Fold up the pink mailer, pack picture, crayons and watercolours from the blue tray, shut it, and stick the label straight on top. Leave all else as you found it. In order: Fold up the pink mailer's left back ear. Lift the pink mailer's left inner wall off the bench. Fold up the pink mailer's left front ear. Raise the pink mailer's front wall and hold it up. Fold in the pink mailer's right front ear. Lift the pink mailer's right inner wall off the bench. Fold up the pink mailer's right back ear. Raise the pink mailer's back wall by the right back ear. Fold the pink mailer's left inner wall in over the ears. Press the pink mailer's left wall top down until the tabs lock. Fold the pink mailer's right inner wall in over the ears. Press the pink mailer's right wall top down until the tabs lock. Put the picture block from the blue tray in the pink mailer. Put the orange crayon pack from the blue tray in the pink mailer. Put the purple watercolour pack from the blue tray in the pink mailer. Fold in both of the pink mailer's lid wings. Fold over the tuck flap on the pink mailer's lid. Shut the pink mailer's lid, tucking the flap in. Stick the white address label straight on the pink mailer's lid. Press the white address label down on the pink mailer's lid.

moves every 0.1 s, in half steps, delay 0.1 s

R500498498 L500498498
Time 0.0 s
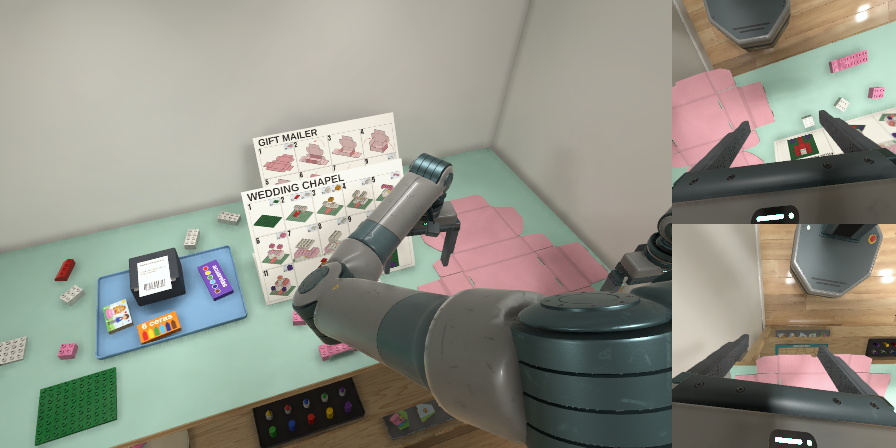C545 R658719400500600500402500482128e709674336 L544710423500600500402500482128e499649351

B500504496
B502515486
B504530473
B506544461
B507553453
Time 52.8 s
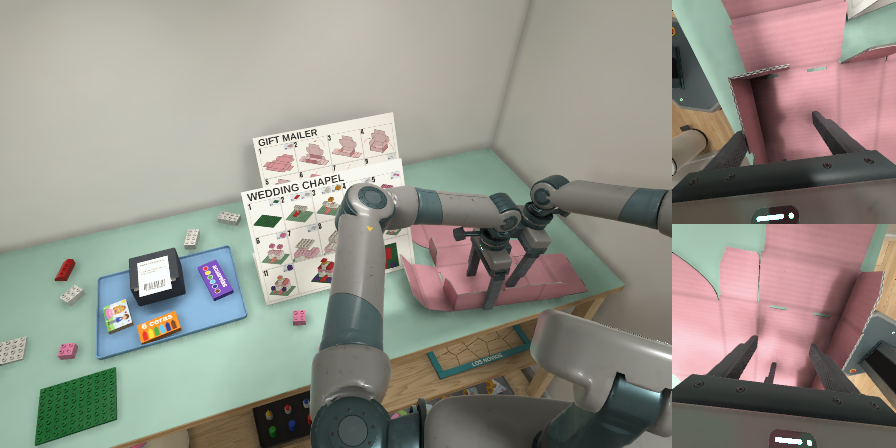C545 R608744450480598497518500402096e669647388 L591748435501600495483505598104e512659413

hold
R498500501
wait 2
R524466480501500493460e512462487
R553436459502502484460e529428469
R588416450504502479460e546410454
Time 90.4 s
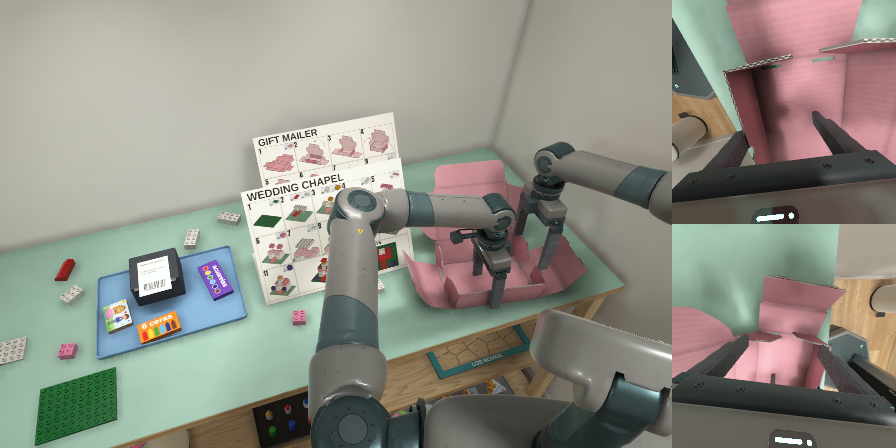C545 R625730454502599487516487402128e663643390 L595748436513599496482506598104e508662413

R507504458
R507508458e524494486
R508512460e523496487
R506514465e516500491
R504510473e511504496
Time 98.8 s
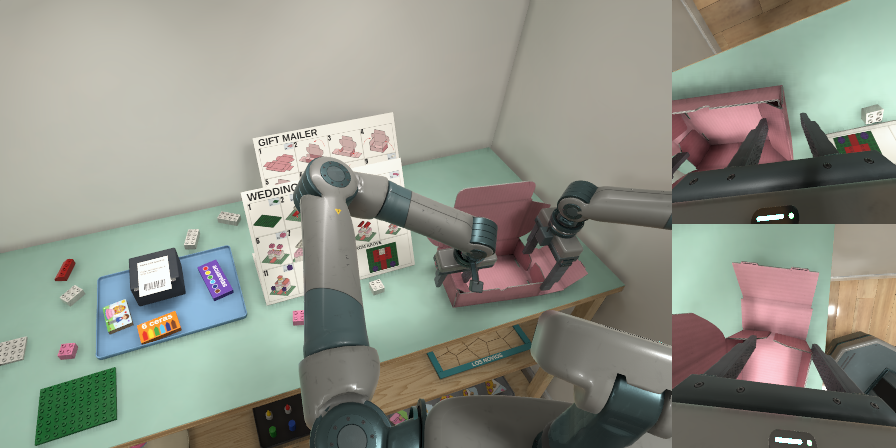C545 R627736443498599512516513402101e683638378 L571739436500594534402506483061e494641409

hold
hold
L501500502503500507460
L501498502504500511460
L501500502504500511460
R504512494 L495506498501500508482
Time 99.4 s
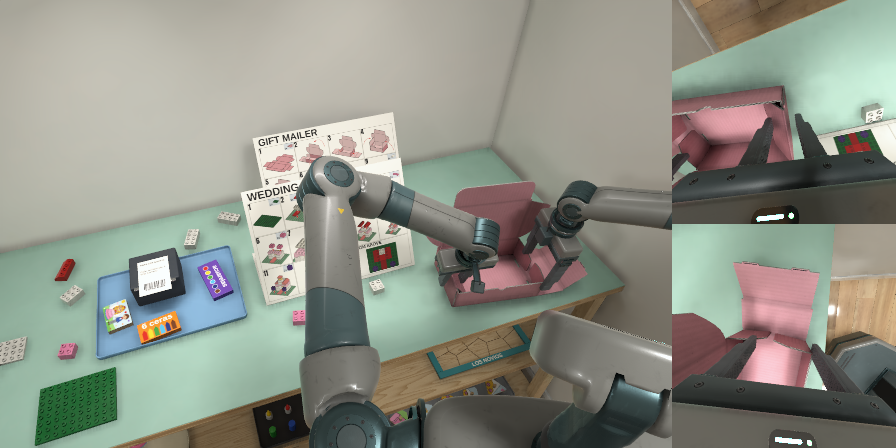C545 R626736443497599512517513402100e683638378 L572739436498594535401504484027e496641410

R502478495 L495512498
R496442495e485472500 L495518498
R472420494489508500500e474464504 L495524498
R446420494491514506500e463464510 L497530499
R431446493486530514500e464488519 L499530498
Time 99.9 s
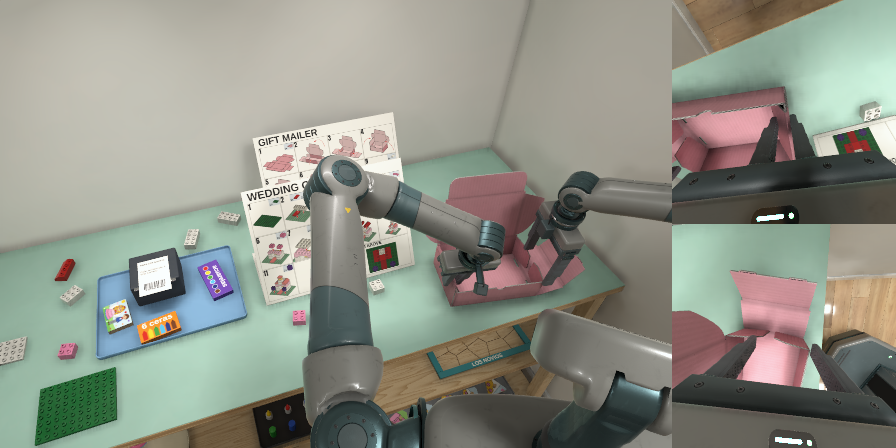C545 R626730443498600509516509402101e682635378 L571740436494593536401500483020e498641410

R431472495481544523500e471504520 L502532499
R436486496476554527500 L504530499
R439492494475558529500
R437488493476560531500 L501514497
R441488493477558529500
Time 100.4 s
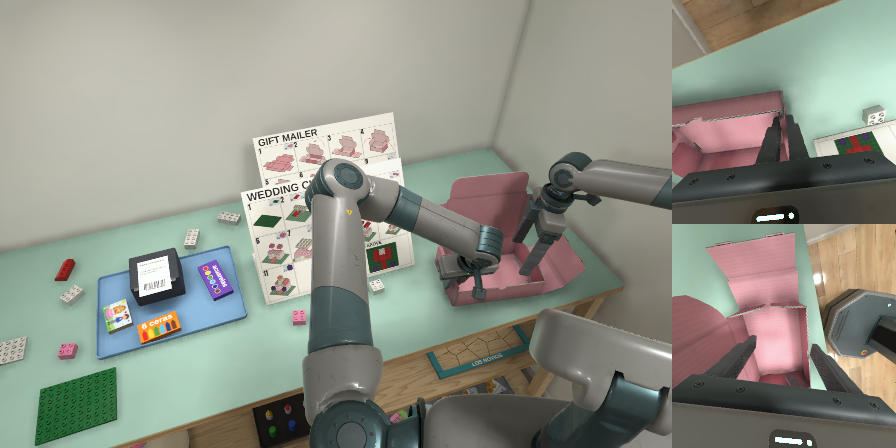C545 R612722442484599498484496401101e677634381 L571743436494593536401500483012e499643410

R457492496485540521500
R478496498
Re496500501
hold
R499498498500500500500
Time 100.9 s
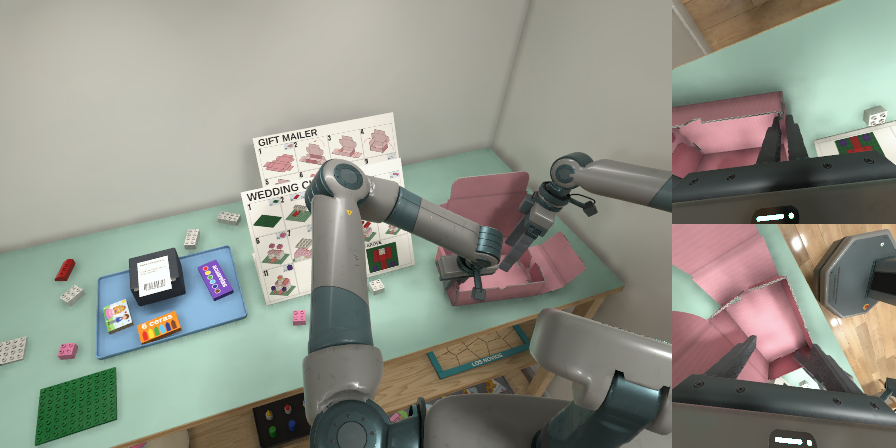C545 R604721441470595494460482410101e677637381 L571744436494593536401500483011e499643410

hold
hold
hold
R467504505489530511460
R435508511476560520460
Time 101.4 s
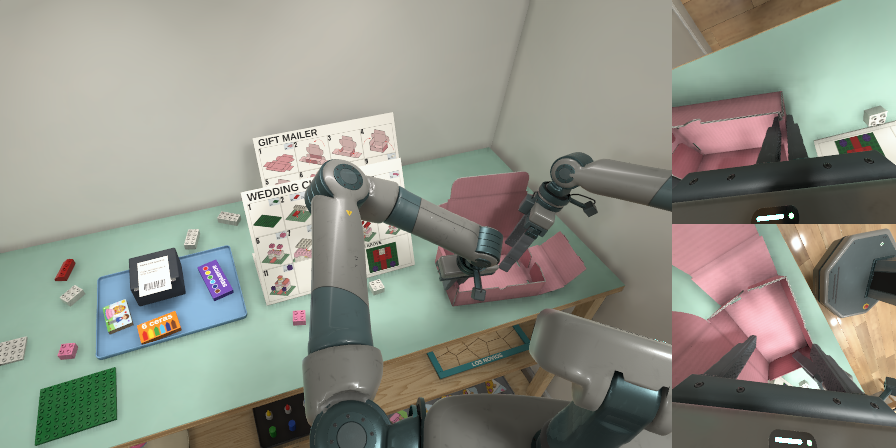C545 R604721441469595494460482410101e677637381 L571744436494593536401500483010e499644410

R410512517464584529460e480536521
R404514519461590533460e480534521
R402512520464592534460e488526513
R402512520466588533478e491536514
R394512521470572527500e476540520
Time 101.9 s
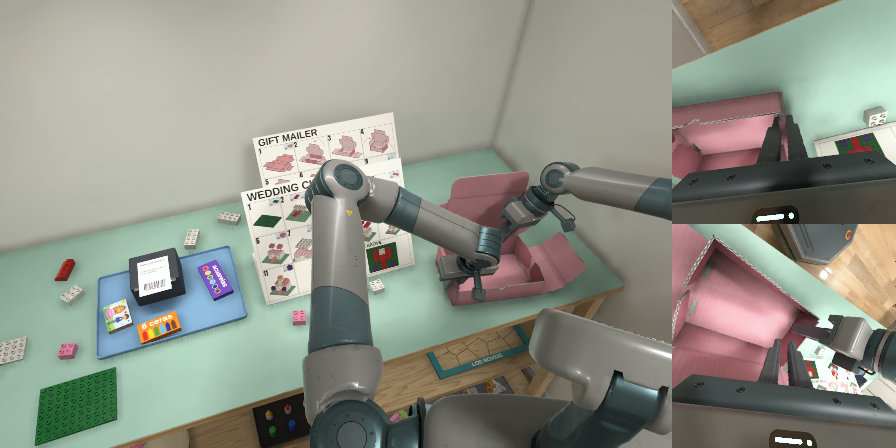C545 R587723445449586496427455449013e674642385 L571744436494593536401500483010e499644410

R394516521478554522500
R420524515488532513500
R457530506
R487532501
R499530498
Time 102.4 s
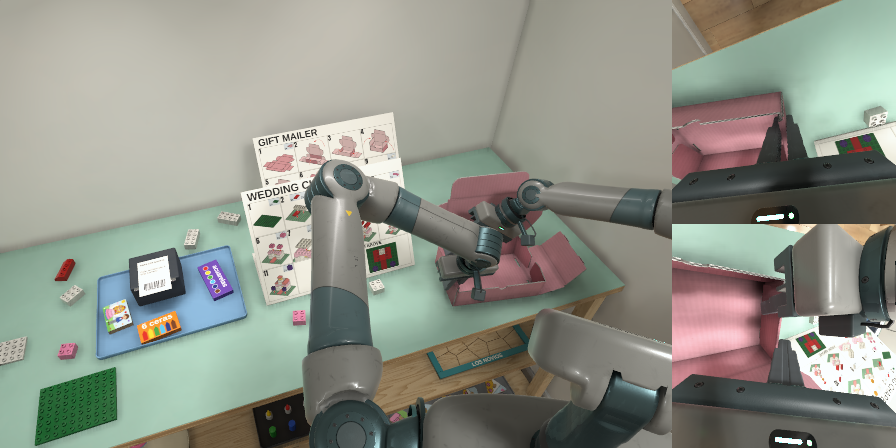C545 R568728449438578505422439487000e668647389 L571744436494593536401500483010e499644410

R499528498
R502530499
R502538499
R502544499
R502548499
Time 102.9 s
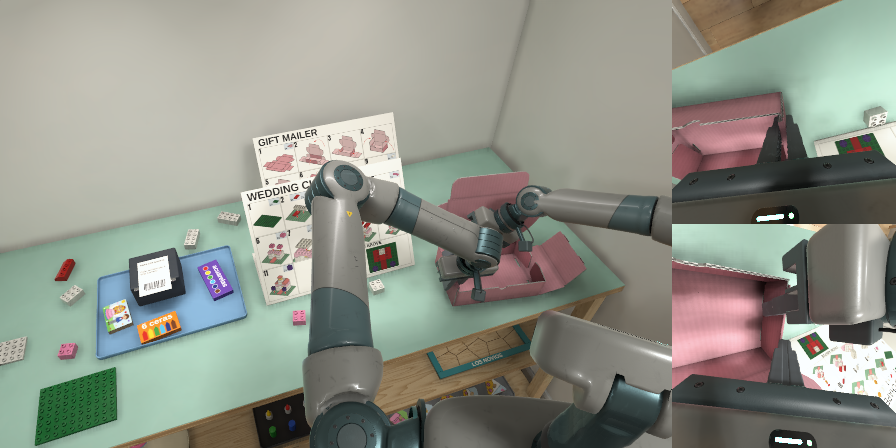C545 R568731449436577506423437487000e669651389 L571744436494593536401500483009e499644411

R502550499
R504550499
hold
hold
hold
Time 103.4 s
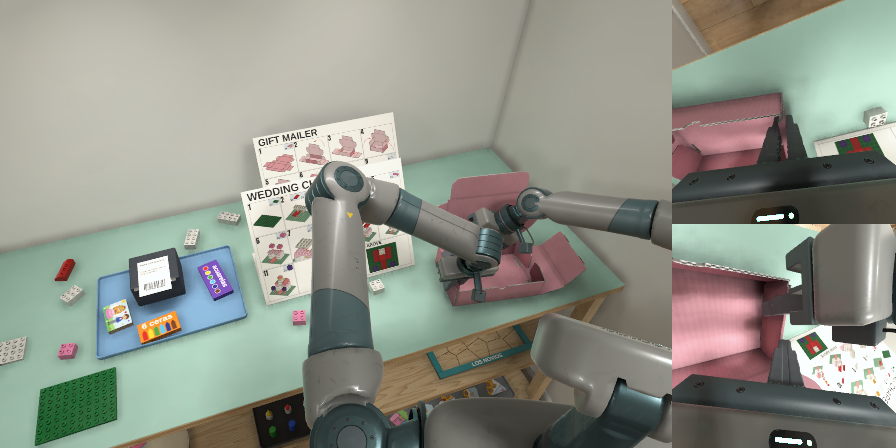C545 R568731449435576506424436486000e669653389 L571744436494593536401500483009e499644411

hold
hold
hold
R502546499 L500500500500500500497
hold
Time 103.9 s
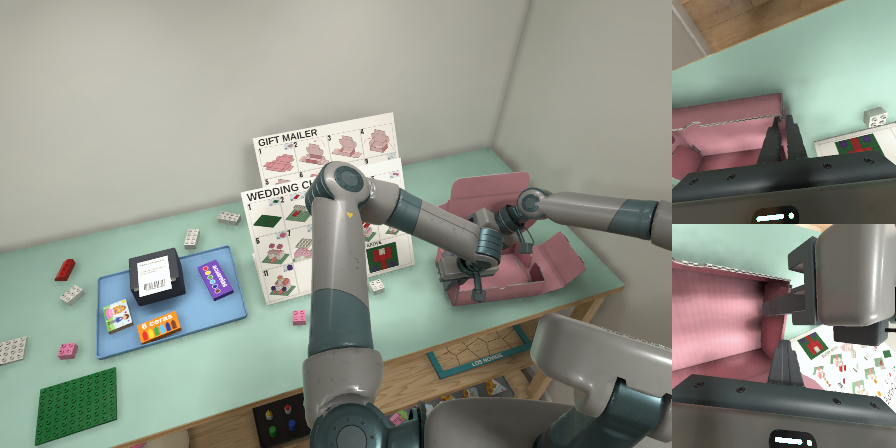C545 R568732449435576506424436487000e669654389 L571744436494593536401500483009e499645411

hold
hold
hold
hold
L503500501499500498504
hold
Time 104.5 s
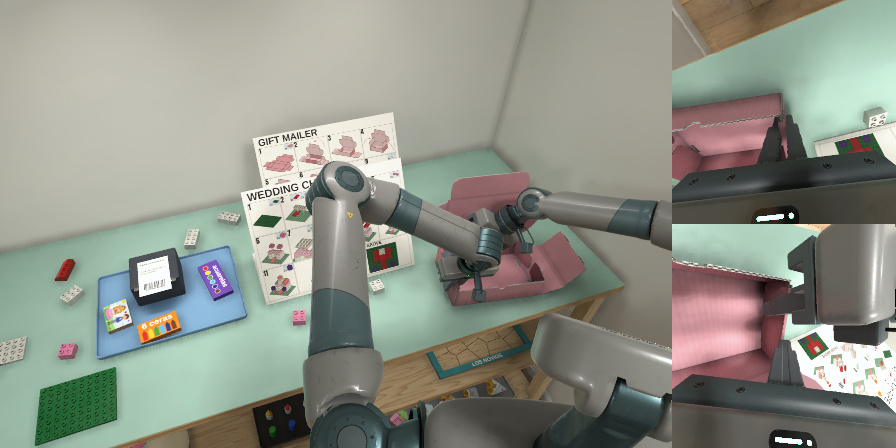C545 R568732449435576505424436487000e669654389 L571744436493593536401499483009e499645411

hold
hold
hold
L498500501500500500497
hold
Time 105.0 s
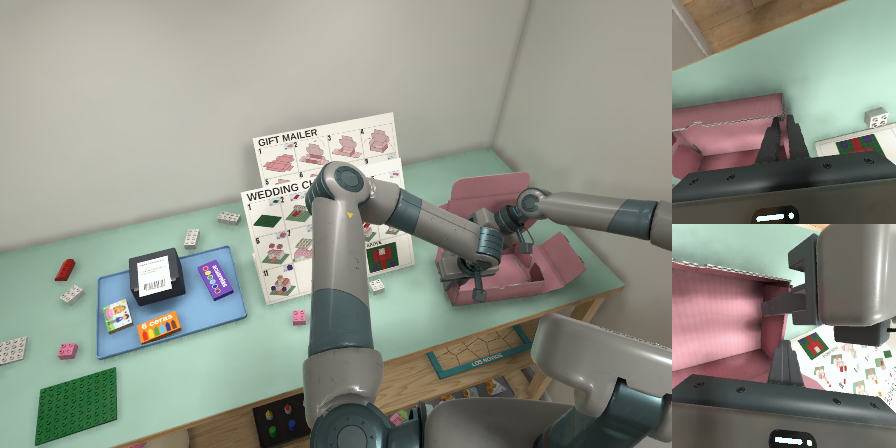C545 R568732449435576505424436487000e669654389 L571744436494593535401500483012e499645411

hold
R502510499501500491540e486482503 L501500502500500500497
R501478497501500491540e487462501
R504452499501500493540e490450497
R523448497501498493531e504454490
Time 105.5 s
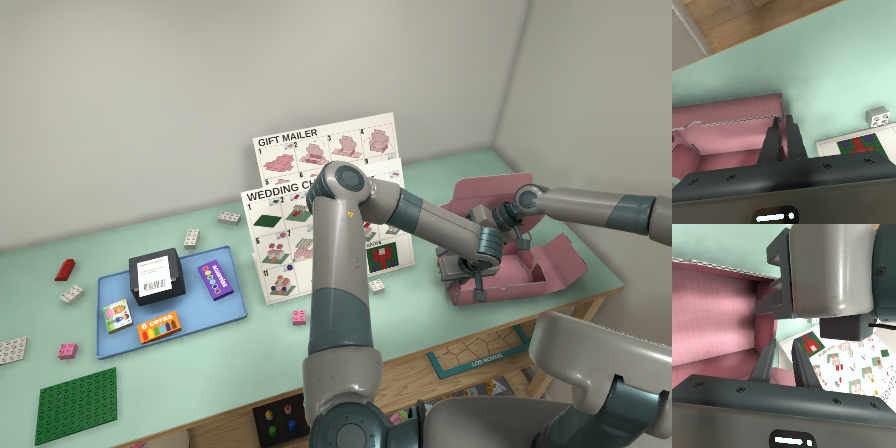C545 R566728449436576505424437487038e668651390 L572744436495593536401500484010e500644411

R558450488e539464474
R588464473e568476460 L494500496
R620480465501500491500 L488498492
R633486461501498487500 L482496488
R635488461499496477500e563464449 L467494481
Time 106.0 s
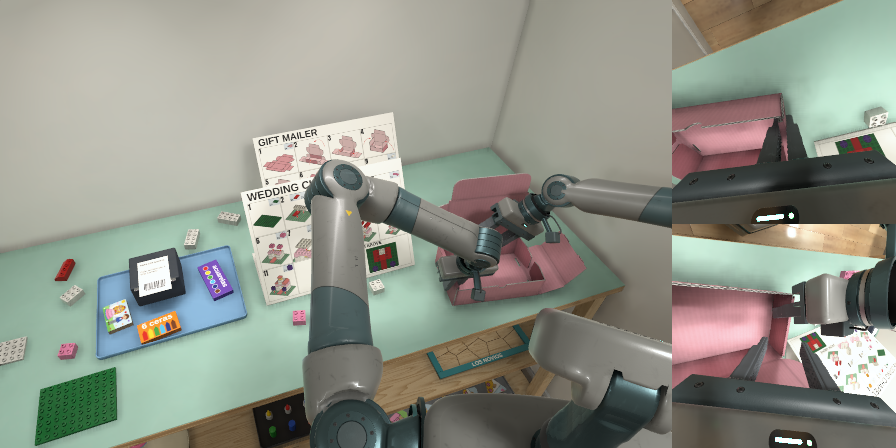C545 R583721445439579505421440487060e678643383 L571744436494593536401500483009e499644410

R637488460499496470500e550454452 L453496474500498500500
R638490464499496466500e538448455 L440498468
R640496468498496464500 L436498463
R642510484498494464500e529490471 L436498463e446492489
R641524502498494462500e520508485 L441498466500498500500
